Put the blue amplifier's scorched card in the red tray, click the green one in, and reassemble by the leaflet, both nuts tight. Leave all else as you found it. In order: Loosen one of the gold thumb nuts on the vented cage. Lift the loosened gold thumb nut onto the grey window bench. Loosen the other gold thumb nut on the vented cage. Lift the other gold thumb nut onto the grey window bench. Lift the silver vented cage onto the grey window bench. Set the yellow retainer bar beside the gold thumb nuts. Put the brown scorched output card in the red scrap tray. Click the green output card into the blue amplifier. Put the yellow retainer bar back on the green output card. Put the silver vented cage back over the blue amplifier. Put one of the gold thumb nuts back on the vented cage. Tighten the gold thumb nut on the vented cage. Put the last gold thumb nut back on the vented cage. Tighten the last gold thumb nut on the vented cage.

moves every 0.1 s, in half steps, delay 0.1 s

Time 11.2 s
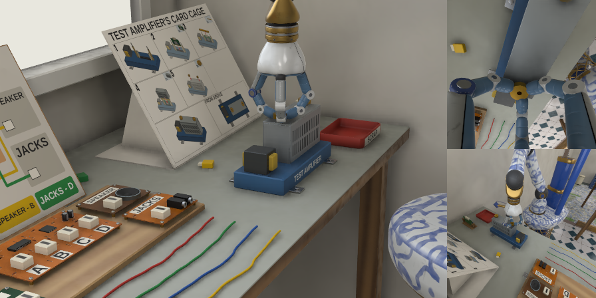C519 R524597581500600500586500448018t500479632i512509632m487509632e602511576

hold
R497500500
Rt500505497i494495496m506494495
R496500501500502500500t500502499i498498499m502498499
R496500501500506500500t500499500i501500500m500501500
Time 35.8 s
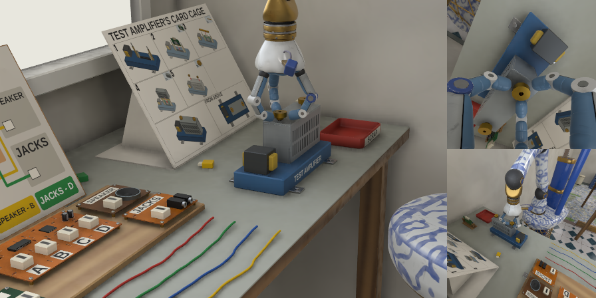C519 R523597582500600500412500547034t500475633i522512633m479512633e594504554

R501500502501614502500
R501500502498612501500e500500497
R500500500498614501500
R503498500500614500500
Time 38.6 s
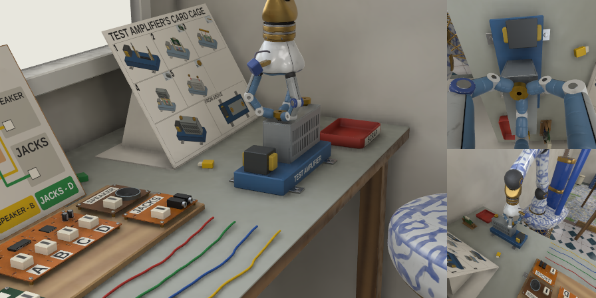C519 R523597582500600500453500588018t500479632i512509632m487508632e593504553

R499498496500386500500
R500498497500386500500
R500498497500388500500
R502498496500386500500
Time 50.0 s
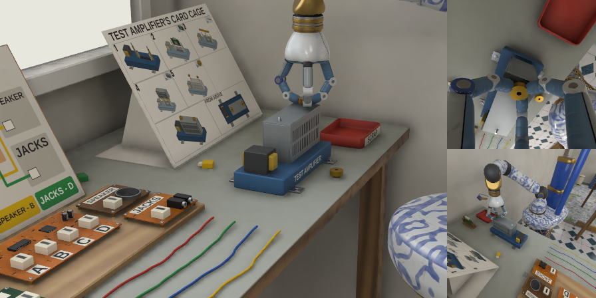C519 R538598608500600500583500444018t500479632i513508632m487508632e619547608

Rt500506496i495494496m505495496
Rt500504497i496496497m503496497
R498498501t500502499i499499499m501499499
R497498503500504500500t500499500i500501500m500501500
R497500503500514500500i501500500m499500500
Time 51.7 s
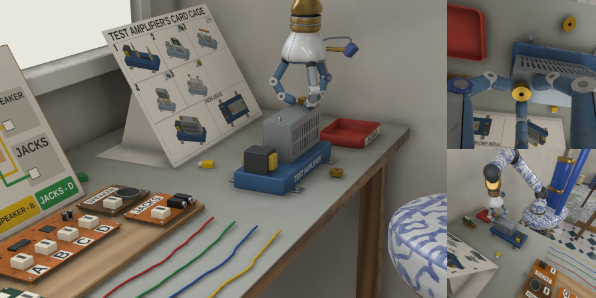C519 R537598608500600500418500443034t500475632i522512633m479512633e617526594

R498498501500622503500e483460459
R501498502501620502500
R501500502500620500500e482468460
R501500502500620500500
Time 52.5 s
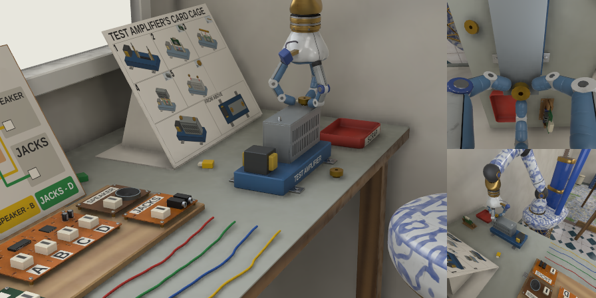C519 R537598608500600500459500591034t500475632i522512633m479512633e609512577

R502498499501620502500
R502500499500622500500e482488473
R500500500500622500500
R500500500500620500500
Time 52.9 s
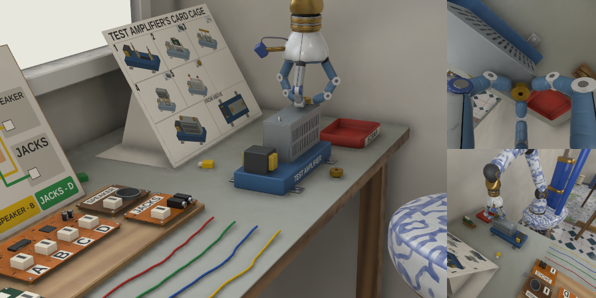C519 R537598608500600500533500594034t500475632i522512633m479512633e605508571

R500498497501620502500
R502498499501620502500e490492482
R502498499501612502500
R500500500500572500500
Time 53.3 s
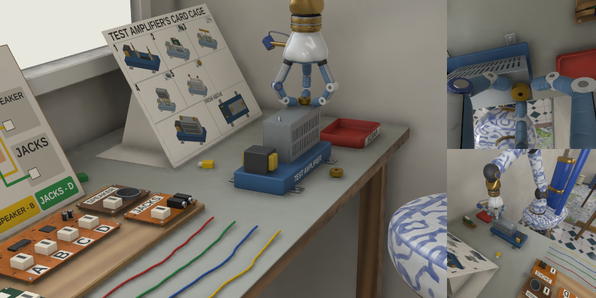C519 R538598608500600500594500535034t500475632i522512633m479512633e601507566

R499500498500528500500
R500500500
hold
Rt500503500i498499500m503499500
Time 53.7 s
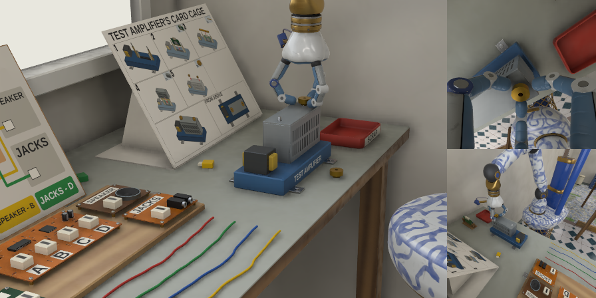C519 R538598608500600500600500492034t500475632i522512633m479512633e600506565

R503500500500496500500t500505500i496498500m504498500
R506500500i496498500m504498500
R504500499500496500500t500504500i496498500m504497500
R503500500500494500500t500498500i496497500m504497500
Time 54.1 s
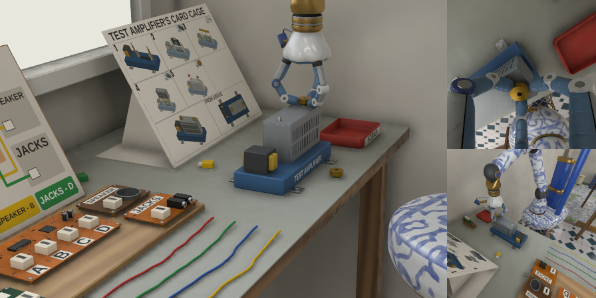C519 R538598608500600500600500494026t500478633i518511633m482510633e601506565

R503500500500494500500i496497500m504497500
R503500500500494500500i496497500m500500499
R500500500500490500500i495498500
R498500501500478500500i495498500
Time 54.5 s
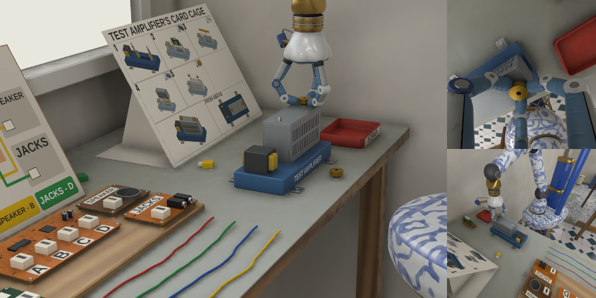C519 R538598608500600500600500499023t500476633i514508633m484509633e601506564

R500500503499440498500t500504498i497498497m505498498
R500500503499400498500t500506497i495496495m508496496e513508521
R497500503500382500500t500507497i495496495m509495496
R497498503500378500500t500507497i494495495
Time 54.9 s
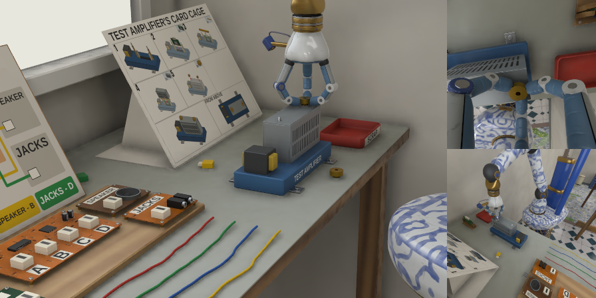C519 R538598609500600500592500539020t500477632i512508632m486508631e602507567

R496498501500376500500t500507497i493494495m507495496e518510527
R497498500500378500500t500508496i492494493m508494494
R497498500500376500500i492493493m509494494e522516531
R497500500502378499500
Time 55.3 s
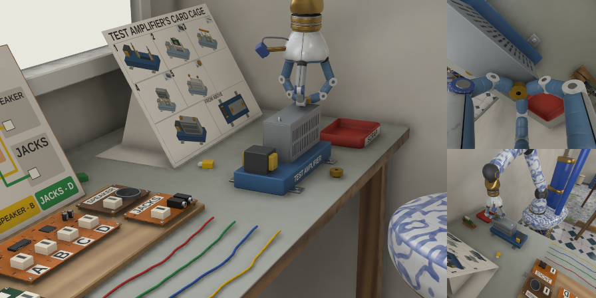C519 R537598609500600500518500598018t500478632i512508632m488508631e606509572

R497498500500376500500e521520537
R499498498499378498500
R499498498499378498500e521526540
R499498496502378499500
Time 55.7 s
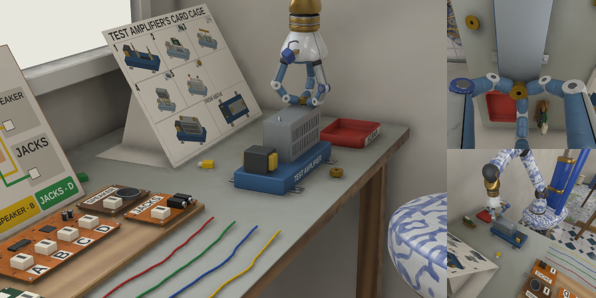C519 R537598609500600500434500575018t500478632i512508632m488508631e610513579

R500498497500376500500e524532543
R502498496500376500500
R503498497499376498500e522540544
R503498497502376499500
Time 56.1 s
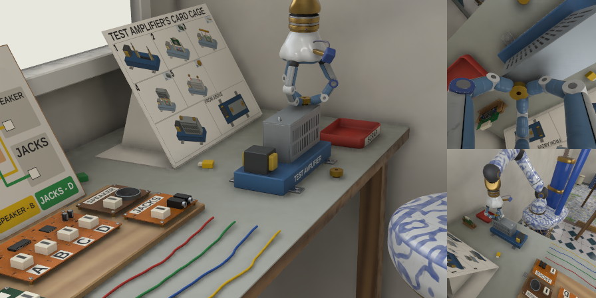C519 R536598608500600500400500507018t500478632i512508632m488509631e614519588

R503498497500376500500i492493494m508492493e517544541
R503498497500378500500
R504500499500376497500e511548541
R506498500502378499500
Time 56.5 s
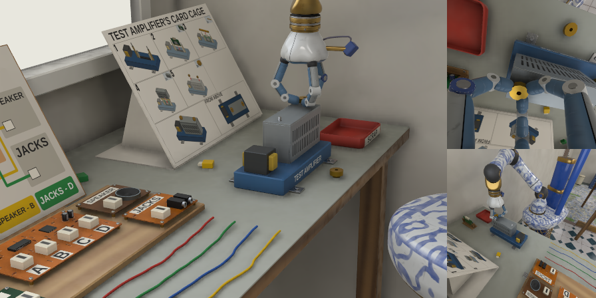C519 R537597607499600500441500420018t500479632i512509632m488508632e618528596

R506498500500376497500
R506498500500376497500e505548533
R504500502500376500500
R505500503500376500500
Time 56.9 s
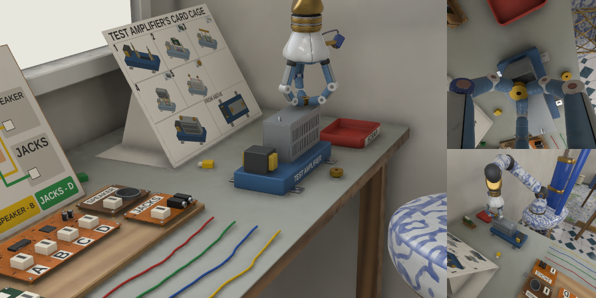C519 R538597607500600500515500401018t500479632i512508632m488508632e619537603

R503498503502376499500e497546524
R503498503500384497500
R501498502499426498500t500508495i494493495
R500498500500472500500
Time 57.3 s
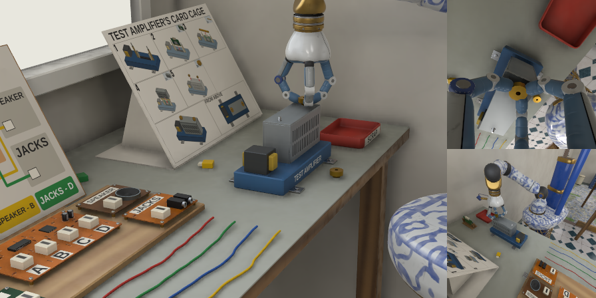C519 R539597608500600500589500455018t500478632i511508632m487508632e620547608

R500498500
Rt500506496i497495497m506495495
Rt500505498i497496498m504497497
R497498500t500502499i499499499m502499499
R494500500500504500500t500499500i500500499m499500500
R494500500500514500500i501500500m499500500
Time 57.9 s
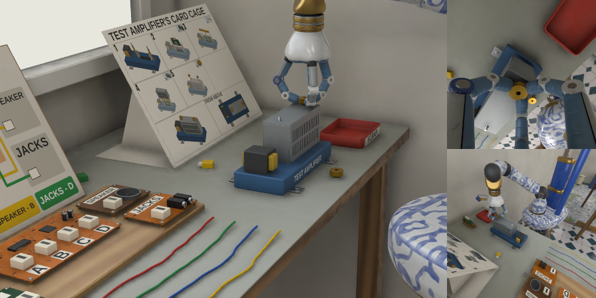C519 R538597608500600500591500459019t500478633i512508633m487508632e619548609

R497500500500530500500t500498500i501500500m498500500
R497500500500566500500t500497500i501500500m498500500e501480492
R497500500500602500500t500495500i505502499m494502500
R497500500498620501500t500498500i508504499m493502500
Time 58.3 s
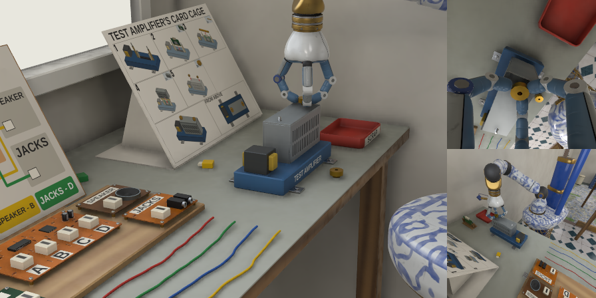C519 R538597608500600500578500438024t500476633i514510633m485510632e619545608

R499500498498624501500t500501500i508504499e502458475
R500498500500624500500i504502500m497501500
R498498501500624500500i501500500e498456470
R498498501501624502500
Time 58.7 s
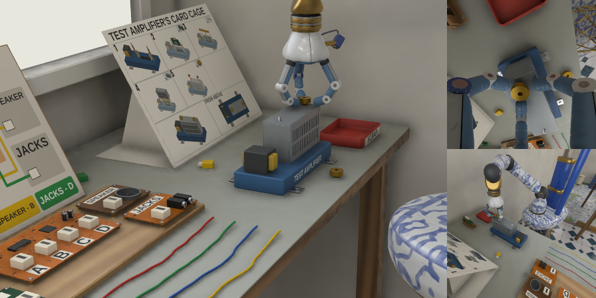C519 R537598608500600500502500400035t500475633i522513632m478512632e619536602

R500500500500624503500e494456466
R500498500498624501500
R500498503498624501500e489458462
R500498503500624500500
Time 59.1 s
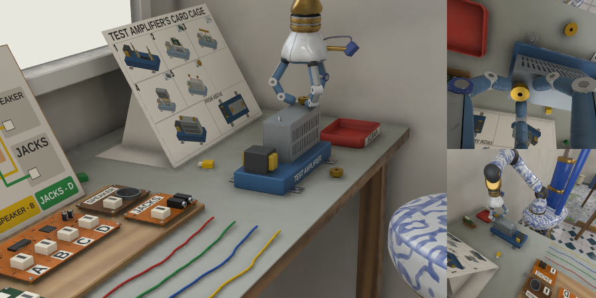C519 R537598608500600500431500428034t500475633i522513632m478512632e618527595

R500500500500624500500e483462459
R500498500501622502500
R501498502501624502500
R501498502500622503500e482468460
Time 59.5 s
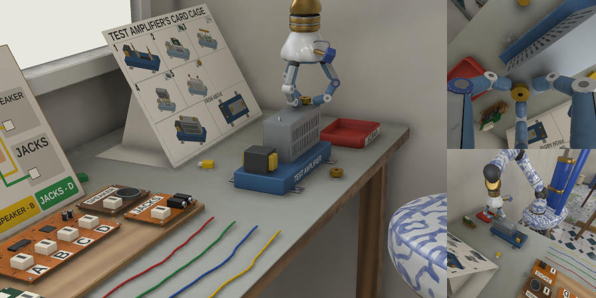C519 R537597608500600500402500520034t500475633i522513632m478512632e614518586

R500500503500622503500
R501500502498622501500
R500498500500622500500e477480464
R501498502500622500500
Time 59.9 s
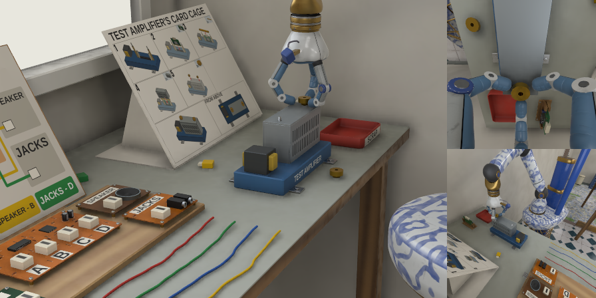C519 R537597608500600500455500589034t500475633i522513632m478512632e609512577

R501500502501622502500
R502500499501622502500e484486472
R502498499501622502500
R502498499500622500500
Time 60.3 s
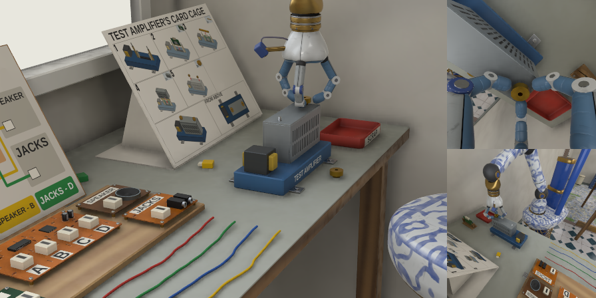C519 R537597608500600500541500591034t500475633i522513632m478512632e605508571

R500498497500622500500
R502500499501624502500e487494482
R501500502501614502500
R500500500500574500500
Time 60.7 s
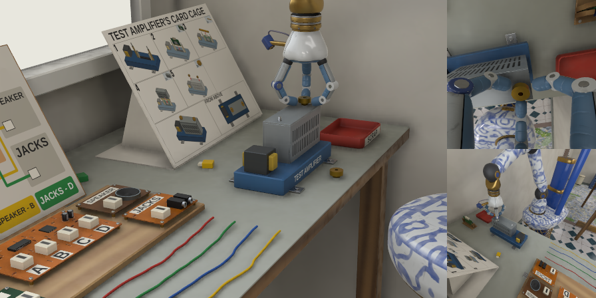C519 R538597608500600500593500536034t500475633i522513632m478512632e602507566

R500500500500528500500
R500500500
hold
hold
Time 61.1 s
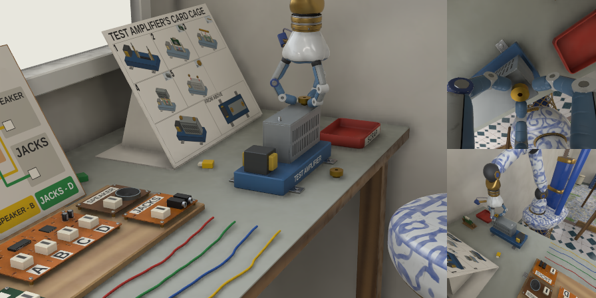C519 R538597608500600500600500492034t500475633i522513632m478512632e601506565

hold
R503500500500498500500t500505500i496498500m504498500
R506500500500496500500
R504498499500494500500i496498500m504498500
Rt500499499i496498500m504498500
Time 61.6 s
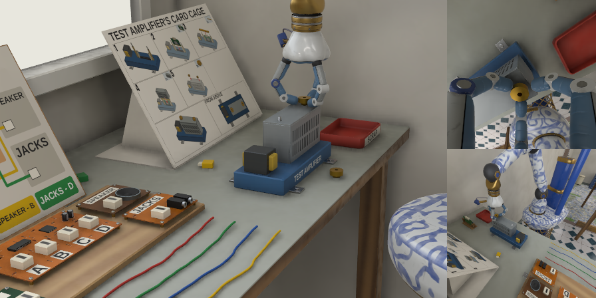C519 R538597608500600500600500494028t500478633i519511632m481511632e601506565

R503500500500496500500t500499499i496498500m504498500
R503500500500494500500i496497500m504498500
R501500502500488500500i496497500m500501500
R501500502500476500500i496497500m500501500
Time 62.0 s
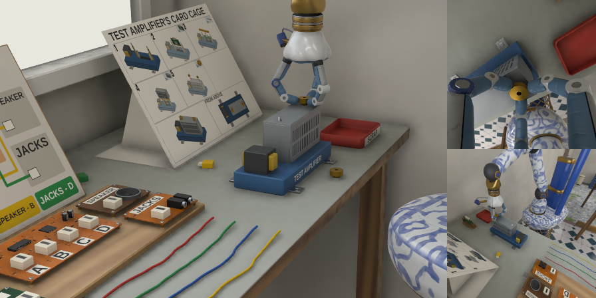C519 R538597608500600500600500498024t500477633i515509632m484509633e601506564

R500500503500440500500t500503499i498499499m503498498
R498500501500402500500t500506497i496497496m508495495e511506519
R498500501499380498500t500509495i493495493m511494493
R497498503500376500500t500509496i492494493m510494494
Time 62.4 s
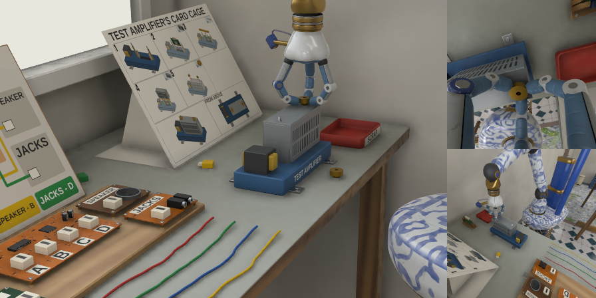C519 R538597609500600500592500538020t500478632i513508632m485508632e602507566

R497498503500376500500t500508496e518510527
R497498503500378500500
R496498501500376500500i492493494e520516533
R497498500502376499500
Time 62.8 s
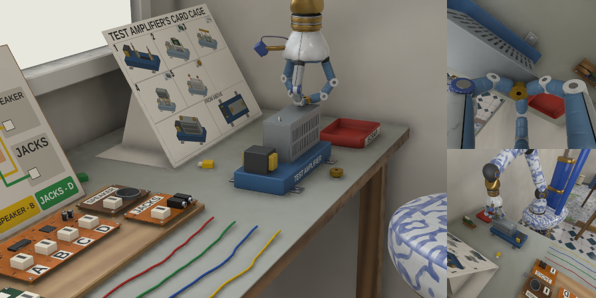C519 R538597609500600500529500596018t500479632i512508631m487508632e606509572

R497498500502378499500e520520536
R497498497499378498500
R497498497499376498500
R497498497500378500500e521530540
